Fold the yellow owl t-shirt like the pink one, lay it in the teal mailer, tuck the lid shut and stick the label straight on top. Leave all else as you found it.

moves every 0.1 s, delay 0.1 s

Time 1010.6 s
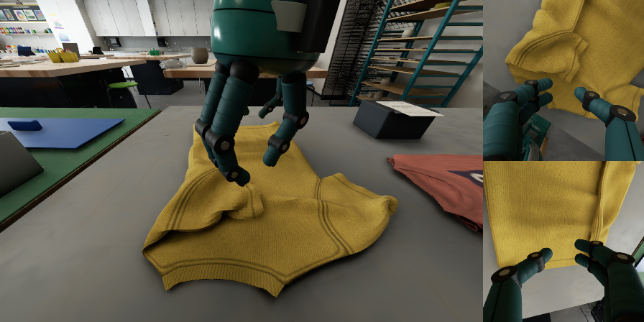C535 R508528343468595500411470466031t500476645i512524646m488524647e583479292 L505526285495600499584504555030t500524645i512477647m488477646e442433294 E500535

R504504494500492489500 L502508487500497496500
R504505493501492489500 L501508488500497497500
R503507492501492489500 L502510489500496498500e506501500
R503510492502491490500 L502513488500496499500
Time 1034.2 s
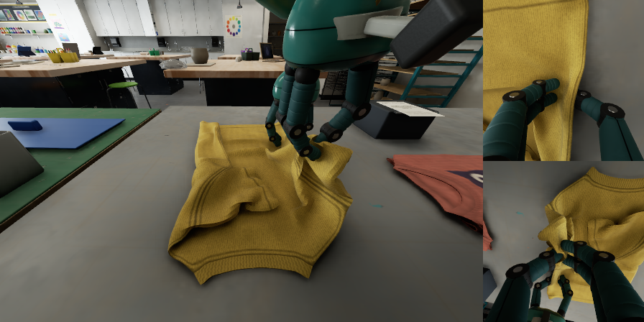C535 R523524295511598516402514484000t500491645i512504647m488504647e592468291 L527545338497600504599503490010t500512646i512487647m488485647e471466293 E500535

L499500501t500495500i500506500m500505500
L499501501t500495500i500506500m500505500
Lt500494500i500506500m500505500
L500501500t500494499i500507499m500505500
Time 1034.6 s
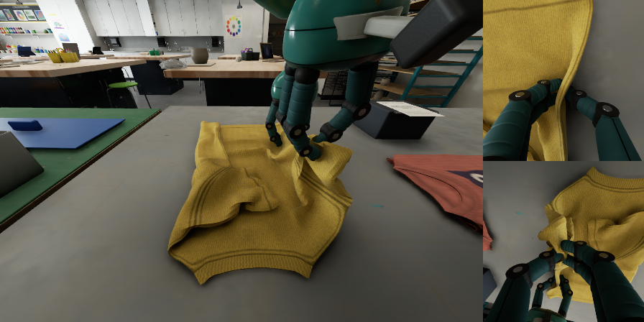C535 R523524295511598516402514484000t500491645i512504647m488504647e592468291 L526545338497600504599503491000t500507646i512493647m488490647e471466293 E500535

Lt500498499m500506500
Li500503498m500507499
Lm500507499
Lt500492497i500507497m500505498
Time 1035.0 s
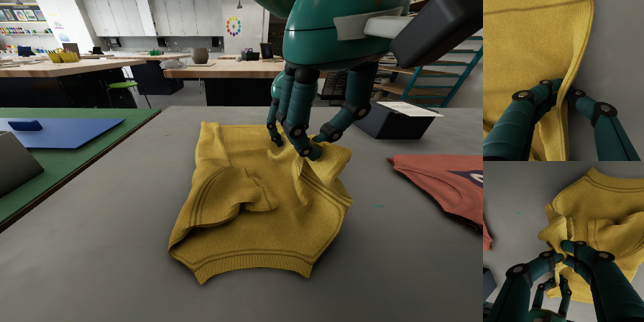C535 R523524295511598516402514484000t500491645i512504647m488504647e592468291 L526544338497600504599503491000t500508647i512494648m488493648e471466293 E500535

Lt500482491i500515493m500513493
Lt500473484i500523489m500520489
Lt500470481i500525487m500523487
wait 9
R498500500500501499500 L499500500500499498500
R496500500500503499500 L498498499499499496500
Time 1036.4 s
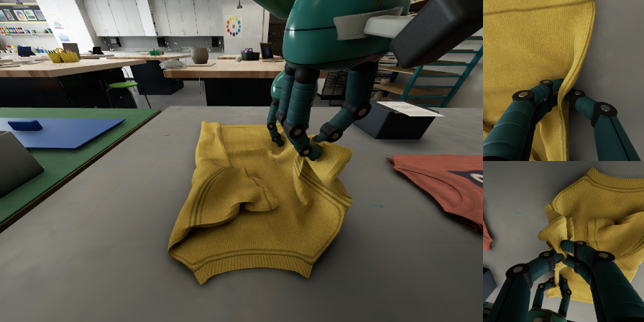C535 R523524295511598516402514484000t500491645i512504647m488504647e592468291 L526545338497600504599503491000t500506646i512495647m488494647e471466293 E500535

R493500499499504499500e490497504 L496496499499498493500
R491500499499504499500e487493505 L494494500500496492500
R490500499500505498500e485492506 L494494500500496491500e474490507
R491500499500505498500e485493505 L495494500500497491500
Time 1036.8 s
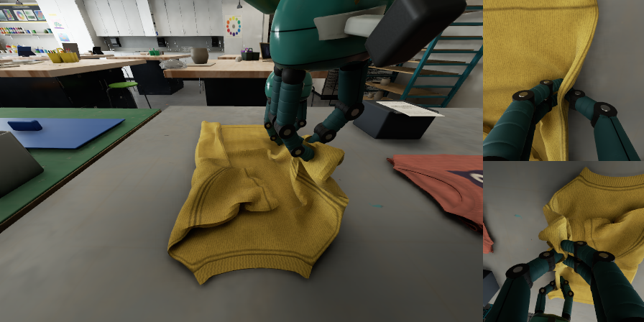C535 R520524294513598514402515489000t500491645i512504647m488504647e587467292 L525543338506600503600495494000t500506646i512495647m488494647e462463296 E500535

R491500499499505498500e487495504 L494494500499496491500
R491500498499505499500e487498504 L494495500499496491500
R491501499499505499500e487497504 L494497499500496491500
R492500499499505498500e487494504 L494497499500497491500
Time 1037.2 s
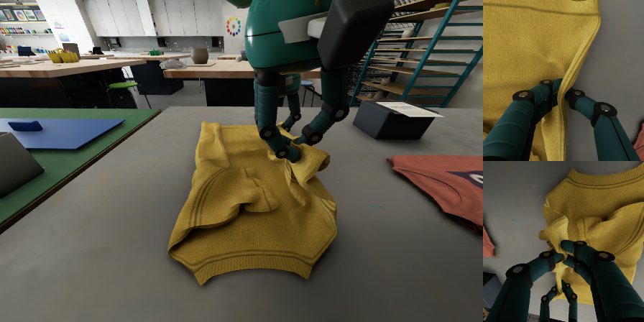C535 R516524294517598513402518496000t500491645i512504647m488504647e581465294 L523540338519598504598481500000t500506646i512495647m488494647e452461298 E500535

R492499499499505498500e487491503 L494495500500497490500
R492500499499505498500e487492503 L494498499499496491500
R492500499499505498500e487496502 L494499499500496491500
R492501499499504498500e488499502 L494499499500497491500
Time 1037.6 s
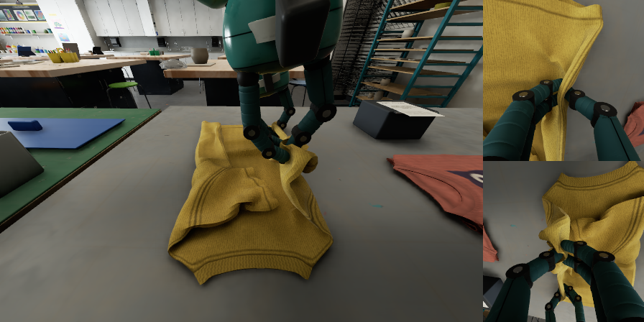C535 R513524293521597510402521503000t500491645i512504647m488504646e575461296 L520539338532595505595468505000t500506646i512495647m488494647e441461298 E500535

R492502499499504498500 L493499499500497491500
R492503499499504498500 L493501499500496491500
R492502499500504498500 L494499500501496490500
R492503499500503498500 L494500499501497491500
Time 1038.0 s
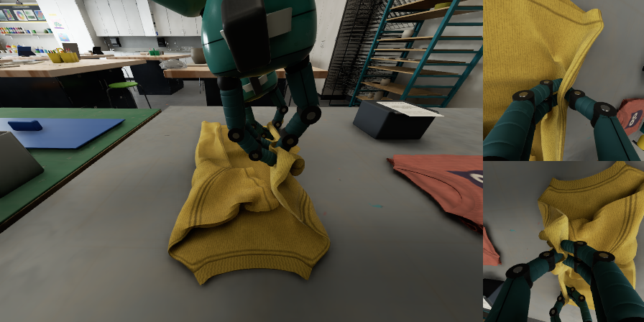C535 R510524293524597507403524509000t500491645i512504646m488504646e570462297 L518538337544589508589455510000t500506646i512495647m488494647e431463298 E500535

R493504499499503498500 L494500499501497491500
R493504499499504498500e489496501 L494500499501496491500
R493505499499504498500e488493501 L493500499501496491500
R493505499499504499500e488494500 L493500499501497491500
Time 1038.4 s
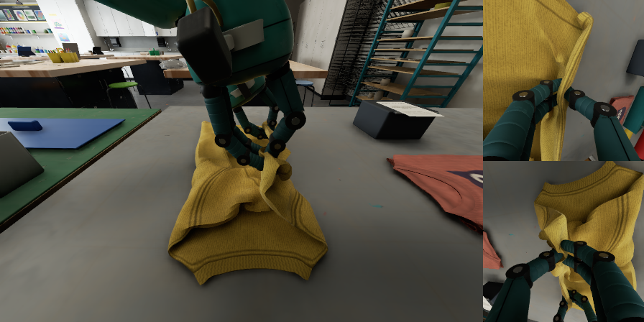C535 R506526292528596504405527514000t500491645i512504646m488504646e564462297 L515538337555582512581443514000t500505646i512495647m488494647e422465296 E500535

R493506499499504498500 L493501499500497491500
R493506500499504498500 L494500499500497491500
R495505499499503499500 L495501499501497492500
R497503499500502499500 L496500499501498495500
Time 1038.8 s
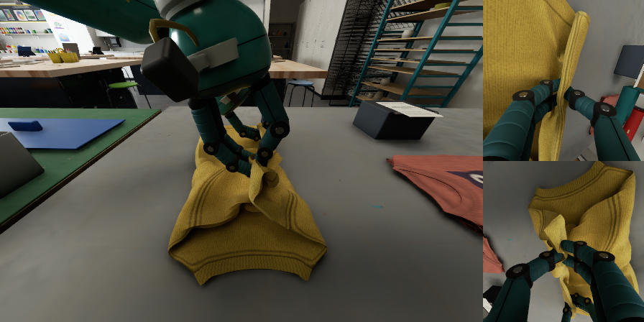C535 R503529292531595501407530520000t500491645i512504646m488504646e559461298 L512538337566573516571432517000t500505646i512495647m488494647e413470292 E500535

R498502499 L498500499500499497500
hold
hold
hold
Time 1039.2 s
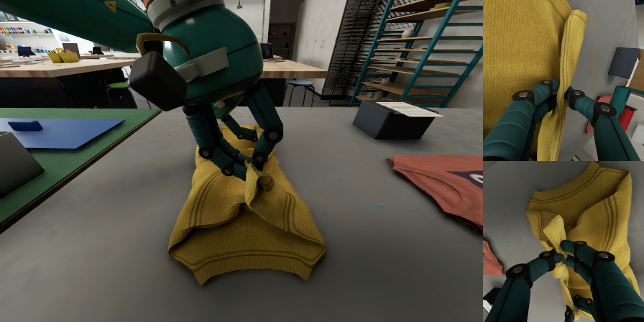C535 R502529291532595500407531521000t500491645i512504646m488504646e558462298 L511538336569570517568429518000t500505646i512495647m488494647e411471292 E500535

hold
hold
R499501500499501499500 L499502500501499498500
R498502500499501498500 L497503499502498495500
R498503500499501498500 L495504499502498493500
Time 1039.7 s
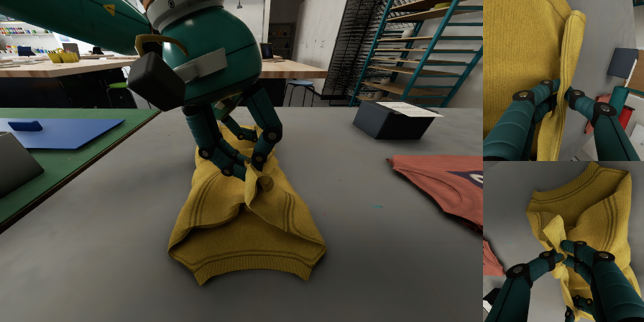C535 R502530291532595499408532522000t500491645i512504646m488504646e557462298 L511539336570569519566427518000t500505646i512495647m488494647e411471291 E500535

R498503500500502498500 L495503499502497493500
R498504500500502498500 L496504499502497493500
R498503500500501498500 L497504499501498494500
L497503499501499496500
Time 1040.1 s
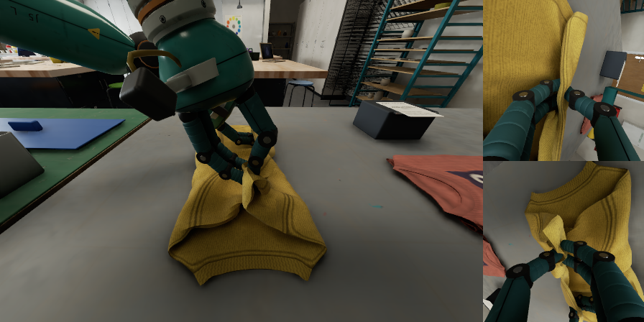C535 R501531291535594498409535524000t500491645i512504646m488504646e555463297 L510540336576561523558420518000t500505646i512495647m488494647e406476289 E500535

hold
R500500500 L500500500
hold
hold
hold
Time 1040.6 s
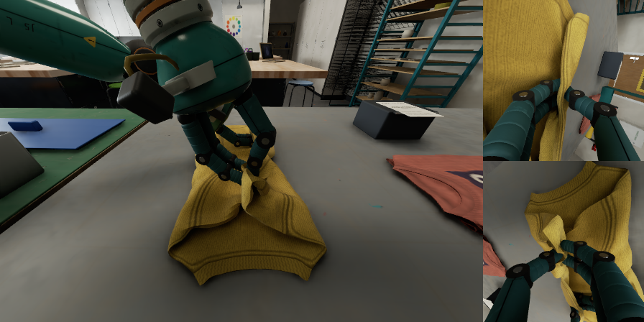C535 R501531291536593498409535524000t500491645i512504646m488504646e554463297 L509540336577559524556419518000t500505646i512495647m488494647e404478288 E500535

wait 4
L499499500
L498497500t500477485i500519489m500518490
L495495499t500494494i500504495m500503496
L491495498t500513499i500487499m500488499
L487496497500499500500t500519500i500482500m500483500
